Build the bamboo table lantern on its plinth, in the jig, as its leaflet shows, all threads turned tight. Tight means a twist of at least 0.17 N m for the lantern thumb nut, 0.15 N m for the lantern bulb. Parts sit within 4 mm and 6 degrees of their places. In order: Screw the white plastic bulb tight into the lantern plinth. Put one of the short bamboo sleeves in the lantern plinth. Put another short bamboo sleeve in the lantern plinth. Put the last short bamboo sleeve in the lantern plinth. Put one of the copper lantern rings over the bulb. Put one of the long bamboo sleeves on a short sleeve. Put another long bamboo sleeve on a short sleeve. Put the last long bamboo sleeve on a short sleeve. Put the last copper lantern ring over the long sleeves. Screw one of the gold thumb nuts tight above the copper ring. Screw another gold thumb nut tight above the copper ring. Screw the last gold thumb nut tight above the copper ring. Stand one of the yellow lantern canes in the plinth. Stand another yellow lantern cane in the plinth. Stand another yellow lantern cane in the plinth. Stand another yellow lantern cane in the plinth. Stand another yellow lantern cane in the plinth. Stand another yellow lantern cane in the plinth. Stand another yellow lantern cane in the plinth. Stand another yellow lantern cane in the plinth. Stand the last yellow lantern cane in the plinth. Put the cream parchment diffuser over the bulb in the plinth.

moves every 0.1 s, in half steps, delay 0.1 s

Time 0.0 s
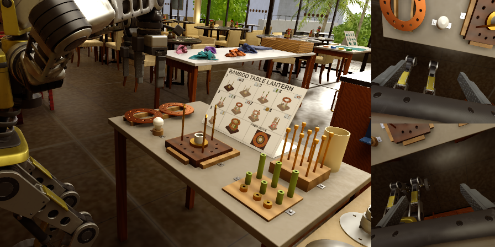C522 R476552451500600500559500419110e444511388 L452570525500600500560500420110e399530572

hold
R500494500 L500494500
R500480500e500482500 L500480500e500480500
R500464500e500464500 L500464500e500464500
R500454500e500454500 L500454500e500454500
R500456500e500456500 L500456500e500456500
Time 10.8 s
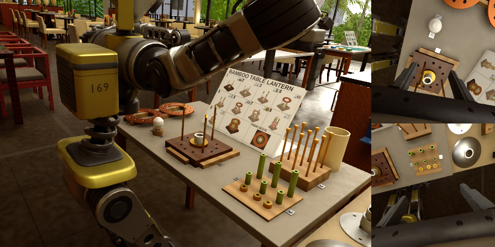C522 R564540423500600500561500421110e533499360 L492586529500600500553500585064e435530573

L433566547500400500500
L437570544500412500500
L446572537500430500500
L467566523500460500500e460518494
L487552509500484500500
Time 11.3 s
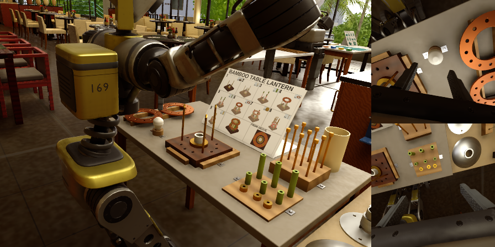C522 R564540423500600500561500421110e533499360 L477605539500600499485501599064e414538573

L498528502
hold
hold
hold
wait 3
R500504498502504500500
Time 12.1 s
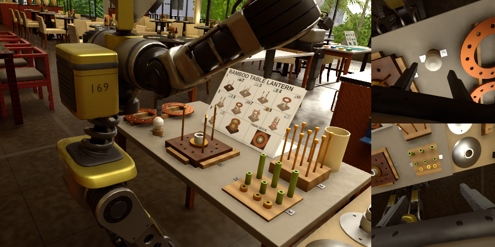C522 R564540423500600500561500421110e533499360 L477608540500600500484501599064e414539573

R503506494504508502500
R503510490506514505500
R503514490505518507500
R501518490507520507500e499522486
R503522490509524509500
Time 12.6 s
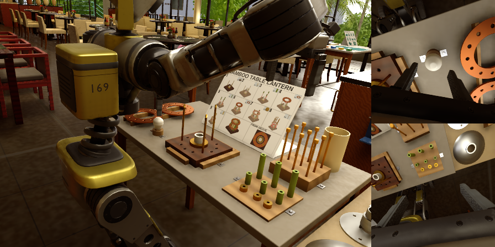C522 R565543421496600505550506413110e534504357 L477608540500600500484501599064e414539573

R501526490509526511500
R501532494511528513500
R498536498510530515500
R498540504510532519500e511552489
R495542512508530521500e517556494
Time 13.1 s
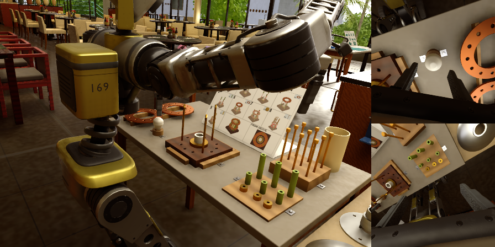C522 R565551420487598516526519405110e534514353 L477608540500600499484501599064e414539573

R492544521508530523500e520560498
R489544529505528525500e526562505
R486544539503526524500e533562513
R481544548501522526500e536562522
R476540556497520526500e539558530 Le500500502
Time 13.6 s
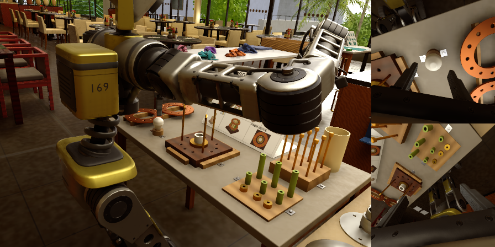C522 R562564429470591527493526404110e543533355 L477608540500600500484501599064e414539573

R471538561493518525500
R467532567490514521500e549552553
R463530568484512518500e547520553
R461522568480510514500e548504561
R457520566477508512500e547498567
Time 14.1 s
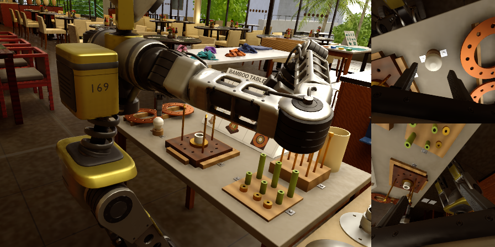C522 R552572447456587521477511403110e555543369 L477608540500600500484500599064e414540573

R458520560473508505500e545494573
R458516552470508499500e540484575
R461516544467508492500e536474576
R468516535465508486500e532460580
R475514526464510480500e522450577
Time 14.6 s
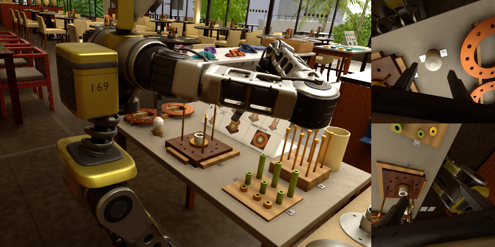C522 R542577460459591498469484406110e566538390 L477608540500600500484500599064e414540573

R482512516465512474500e515440572
R491512509465514468500e507434571 Le500496498
R502510502468516464500e502436561
R511506495470518463500e494430556
R517504490472520461500e489434551
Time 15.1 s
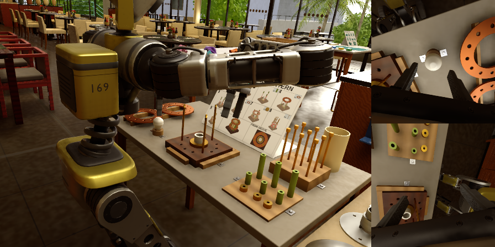C522 R540580462485595472449468420110e567521408 L477608540500600500484501599064e414539573

R526498487476520459500e481432544
R532492483480520458500e476432540
R534490481482520458500e474438534 L500500500
R534486481484520460500e473444531
R534484481486518462500e473450527
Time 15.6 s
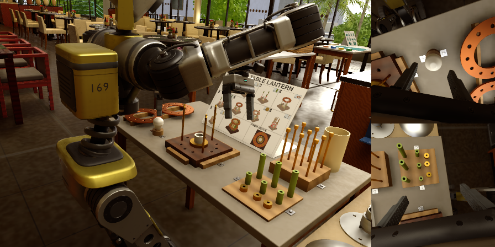C522 R549578457513588454425479438110e561504418 L477609540500600500484501599064e414539573

R534482481489516467500e474454521
R530482483493514471500e474462515
R526482485495512473500e476468514
R519484488494510477500e481476512
R515488492496508483500e487482509
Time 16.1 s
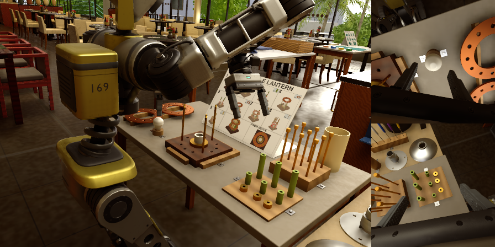C522 R556573453529579445414497449110e555494422 L477608540500600500484501599064e414539573

R511492493497504490500e491488505
R506496497498502496500e496492502
hold
R500500500
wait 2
R512512479500494500500
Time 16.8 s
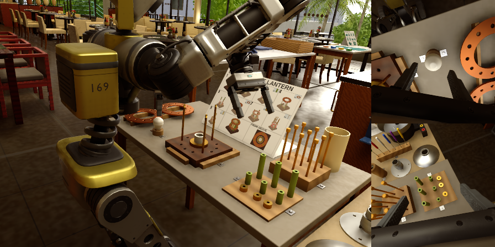C522 R558572452531576444413500451110e554492423 L477608540500600500484501599064e414539573

R527526457500488500483e519518454
R537542439500478500500e534542429
R539556434500470500460e541564416
R537570437500468500470e537572419
R532580447502466500465e530586423
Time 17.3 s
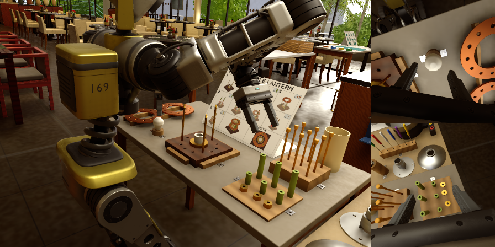C522 R566583439541577450423500436063e562505405 L477608540501600499484501599064e414539573

R526586459502466500500e523598430
R525590468500466500500e517600437
R525590476500470498500e507596448
R524584482500474498500e500584458
R519566488502484498500e497560472
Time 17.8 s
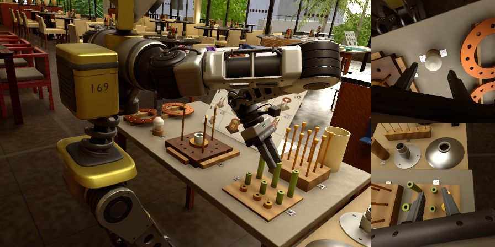C522 R573606429553577464444500417035e565530390 L477609540500600499484501599064e414539573

R515546492e496542481
R508524497e497524488
R504508500
hold
hold
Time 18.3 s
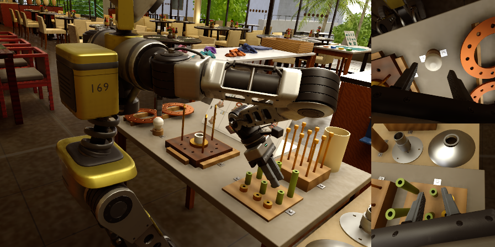C522 R575615428555577467448501414035e565535387 L477608540500600499484501599064e414539573

L500520500
L498542500
L498552500
L500548502
L500538500
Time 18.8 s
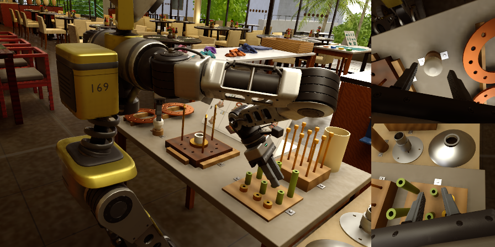C522 R575615428555577467448501414035e565535387 L477617540500600499484501599064e416543573

L500528500502500500476
L500514500
hold
hold
L500496500
L500474500
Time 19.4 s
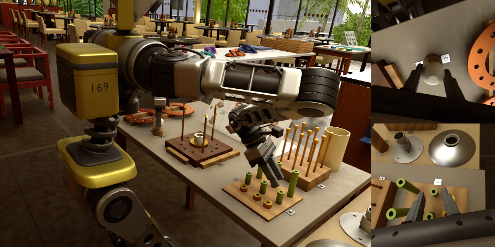C522 R575615428555577467448501414035e565535387 L477622540500600500484500599043e417544573

L504448500500498500500
L516432500500488500500
L534430498500474502500
L563434493498446502500
L586442483498420500500e590478503
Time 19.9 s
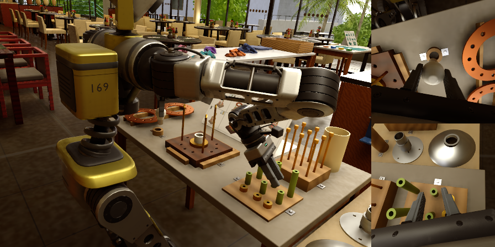C522 R575615428555577467448501414035e565535387 L482607539500600500470500595043e422539574

L596450470500406500500e607478497
L595456458502404500500e612480486
L590464443500404500500
L585470433500404498500
L575478419500404498500
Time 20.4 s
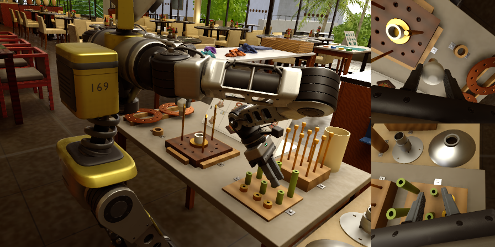C522 R575615428555577467448501414035e565535387 L507595529499600500408500539043e451535570

L564486410500406500500
L548504410500420500500
L532518421500438498500
L517532452500464498500e537512476
L506536481498486500500e515510490
